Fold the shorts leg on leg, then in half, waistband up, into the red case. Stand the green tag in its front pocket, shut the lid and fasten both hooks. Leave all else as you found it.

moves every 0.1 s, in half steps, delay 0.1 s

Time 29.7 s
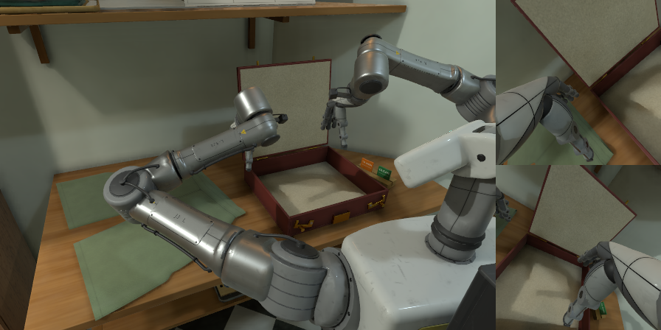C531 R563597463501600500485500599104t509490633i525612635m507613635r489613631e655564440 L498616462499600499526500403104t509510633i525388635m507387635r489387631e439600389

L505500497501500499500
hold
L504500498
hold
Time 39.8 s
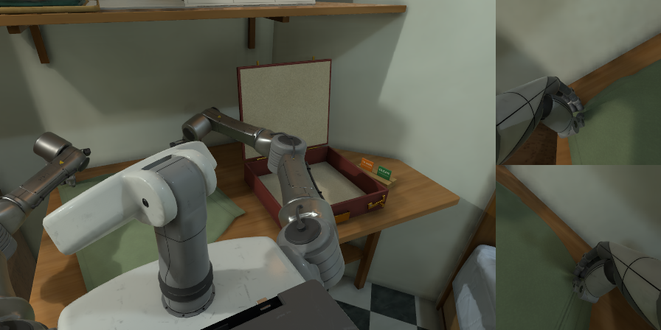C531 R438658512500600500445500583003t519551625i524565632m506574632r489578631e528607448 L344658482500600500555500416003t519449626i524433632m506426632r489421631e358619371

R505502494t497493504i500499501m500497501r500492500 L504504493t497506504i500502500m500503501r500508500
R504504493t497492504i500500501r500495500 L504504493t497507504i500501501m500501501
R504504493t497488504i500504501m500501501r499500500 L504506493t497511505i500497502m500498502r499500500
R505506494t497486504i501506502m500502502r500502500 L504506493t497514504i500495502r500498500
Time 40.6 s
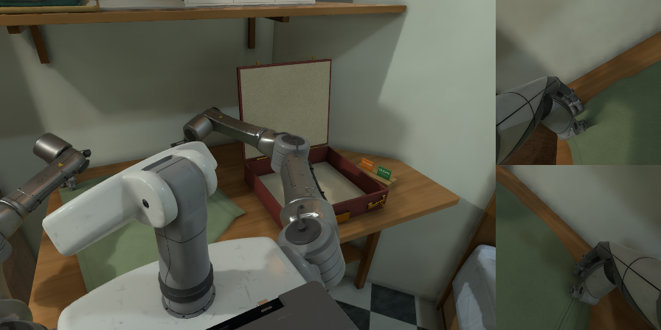C531 R439658511499600501445499583021t516535633i525570635m506573635r489572632e530607448 L345658480500600501555501416020t516466633i525430635m506429635r489428631e356620369

R504510493t502522492i499488496m500492498 L504508493t502480494i499510497m500504498
R505508494t503532485i498481493m500488496 L504508493t503471487i498517494m500509497
R507506493t502525487i498484494m500490497r500498500 L504506493t503473486i498517494m500509497
R507506493t502522489i498485494 L504504493t502478488m500507498r500502500
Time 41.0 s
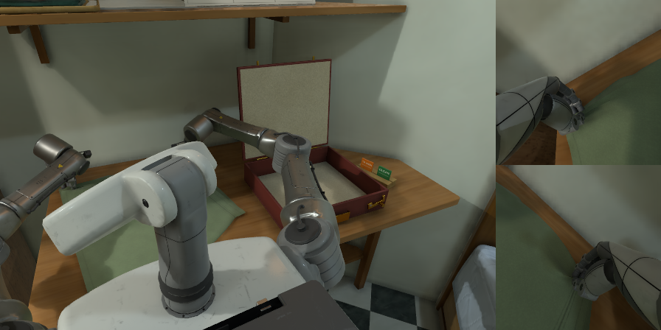C531 R440658510499600501445499583000t519549629i524564633m507567633r489567631e531607448 L346658479500600501555501416000t519451629i524436633m506433633r489433631e356621369

R507506493t502523488i498483493m499493498r500498500 L504504493t502478488i498516494m500506498
R505506494t502523488m499492498r500498500 L504506493t502477487i498517494m500507498r500502500
R505506494t502523487i498481493r500498500 L504506493t502476487i498518494r500502500
R505506491t502524487m500492497r500498500 L504506493t502476487m499507498r500502500
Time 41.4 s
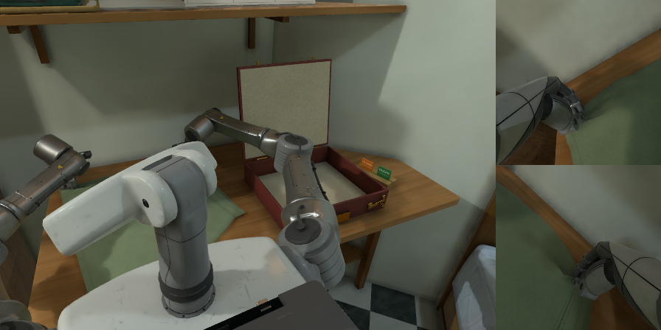C531 R440658509499600501445499583000t519550630i523565634m506566633r489565631e532607448 L347658478500600501555501416000t519450629i524435633m507435633r489435631e355621368

Rt502524487i499480492m500491497r500498500 L504508493t502475487i498519493m499508498r500502500
R505506494t502525486i499479492r500498500 L504508493t502475486r500502500
Rt502525486 Lt503474486i498520492m500508497
Rt502525486 L503506497t503474486r500501500
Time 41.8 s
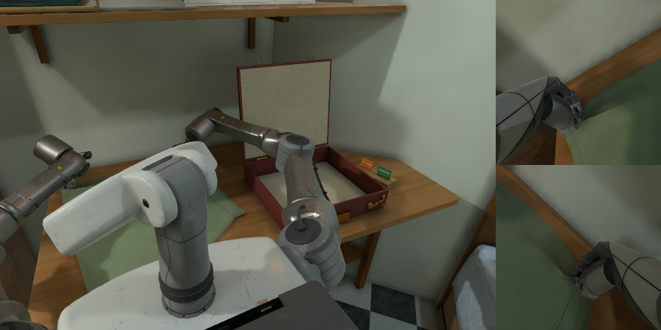C531 R441658508499600501445499584000t519550630i527564634m506565634r489562631e533607448 L347658478500600501555501416000t519450630i524435634m506436634r489437631e354621367

Rt502525486m500490497r500499500 Lt503474485r500501500
Rt502525486r500498500 Lt503474485i498521492m500508497
Rt503526486 Lt503474485
Rt503526486i494480492m499490496 Lt503474485r500501500
Rt503526486 Lt503473485m500509496
Rt503527485i494479491m499489496r500499500 Lt503473485
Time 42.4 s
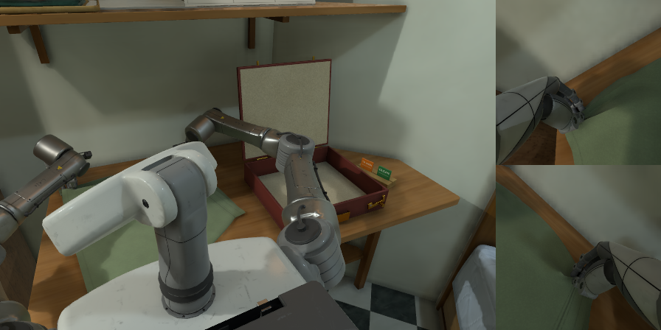C531 R441658508499600500445499584000t519550630i527563635m507564634r489561632e533607448 L347658477500600501555501416000t519450630i526436634m506436634r489439631e354621367

Rt503527485r500498500 Lt503472485r500501500
Rt503527485 Lt503472485i495520492
Rt503527484i496477490 Lt503472484
Rt503527484 Lt503472484i496522491m499509496
Rt503527484 Lt503472484
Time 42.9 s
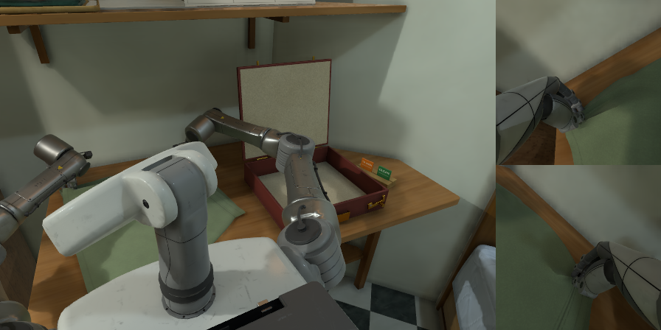C531 R441658508499600500445499583000t519551630i526564635m506563634r489559632e533607448 L348658478500600501554501416000t519450631i523436635m507438633r489440631e354621367

Rt503527484 L497508497t503472484
Rt503527484m500490496 Lt503472484m500507497r500501500
Rt503527484 L497506497t503472484
R501504499t503528484 L498500496t503472484
R501498496t503528484 L500492494t503472484m500507497
R502490494t503528484r500499500 L501478493t503472484
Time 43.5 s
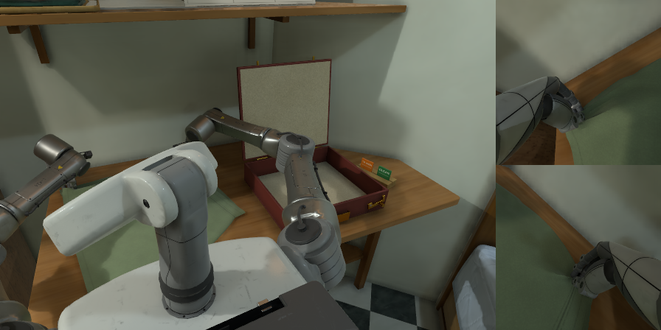C531 R441658508499600500445499584000t519550631i527563635m507562634r489559632e533606448 L348658478500600501554500416000t519450631i521436635m506439633r489441631e354621367

R502482494t503528484 L505464491t503472484
R504474496t503528484 L509454487t503472484
R505474494499500499500t503528484 L509452484t503472484
R504476493t503528484 L510452482t503472484
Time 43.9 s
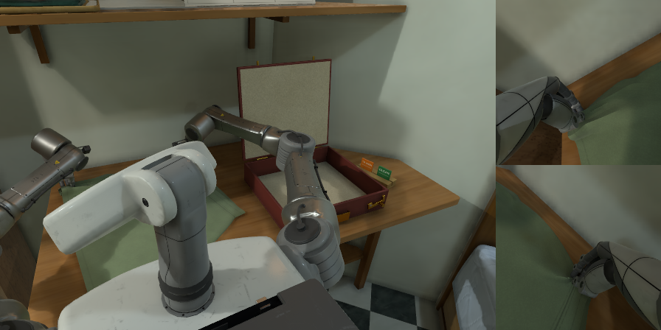C531 R441655508500600500445500584000t519551631i527563635m507562634r489558632e534605448 L348651476500600500555500416000t519450631i521436635m506439633r489441631e353618366

R502476494t503528484i494477490m499490496 L512452481497500500500t503471484
R504474493t503528484 L514450478t503472484
R505476491t503528484r500499500 L518448473t503471484i501523491
R506478490t503528484i496475489m500491496 L518448471t503471483i501523490
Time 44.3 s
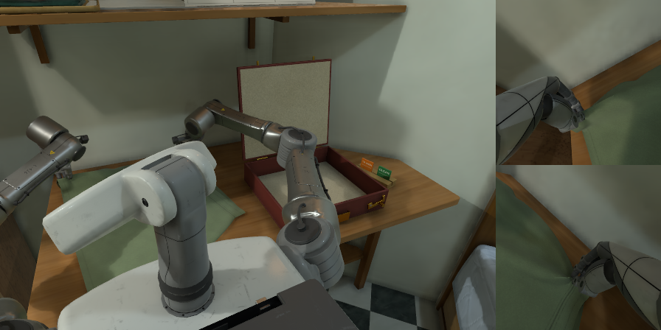C531 R442649506500600499445501584000t519552631i525564636m506561634r489558632e535601447 L351640471500600499555500416000t519450631i521436635m506439633r489441631e350613364

R506478490t503528484 L519448469t503472483i497523490m500508496r500501500e489474488
R505480491t503528484m500491496 L524450467t503473484i492520491m500509496
R505480491t503528484m499490496r500499500 L522454466t503473484i489517492r500501500
R506482490t503528484 L522460466t503473484r500501500
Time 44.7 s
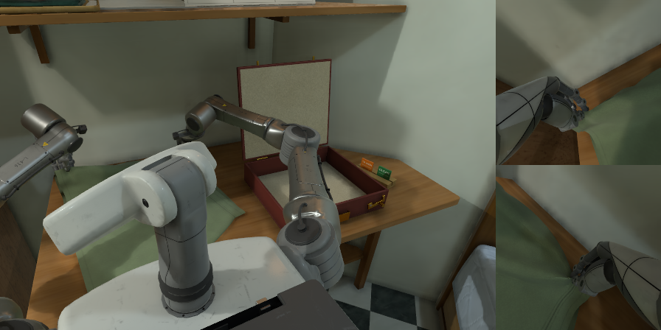C531 R443645505500600499445501584000t519552631i527561635m507561634r489557632e536600447 L355630465500600500555500416000t519447630i533441634m507439634r489442631e348609362

R506484490t503528483 L522464463t503473484i491520491
R506484490t503528483m500490495 L523466465t503473484i496523490
R506484490t503528483 L525468463t503473484m499509496
R506486490t503528483 L524470460t503473484
